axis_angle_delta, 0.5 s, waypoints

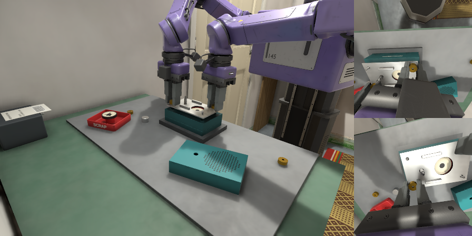R 548 -105 96, 0 0 -100, -27 96 0, 21. L 452 -6 95, 1 0 -100, -5 100 0, 21. Base. Camera 867 447 325, -47 -78 -42, -86 51 2

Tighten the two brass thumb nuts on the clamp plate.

right position: 0.1 0.1 0.0; rotation: 0.03 0.00 1.00 18.1; gripper: 3.4
left position: -0.1 -0.1 -0.1; rotation: 0.00 0.02 1.00 18.0; gripper: 3.5
base: 0.0 0.0 0.0
